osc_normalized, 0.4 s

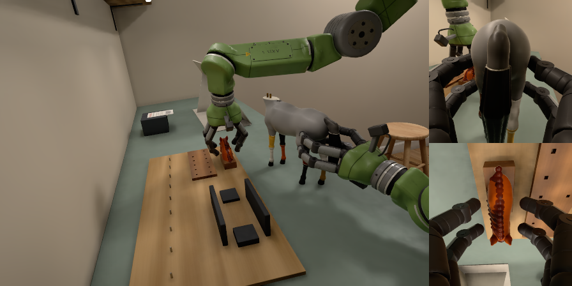R 520 -397 59, -4 -26 -97, 99 -15 0, 46, tips 19 -31 146, 18 31 147, -18 31 146, -18 -30 147. L 374 -182 123, 19 -96 18, -98 -20 0, 58, tips 18 37 146, 18 -37 146, -18 -36 146, -18 35 145. Base. Camera 733 260 359, -24 -89 -38, -94 31 -12

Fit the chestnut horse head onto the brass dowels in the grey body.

[0.002, -0.005, -0.047, 0.000, 0.000, 0.000, 0.28, 0.000, 0.000, 0.000, 0.000, 0.000, 0.000, 0.000, 0.000, 0.000, 0.000, 0.000, 0.000, 0.000, 0.000, 0.000, 0.000, 0.000, 0.000, 0.33, 0.000, 0.000, 0.000, 0.000, 0.000, 0.000, 0.000, 0.000, 0.000, 0.000, 0.000, 0.000, 0.000, 0.000, 0.000]
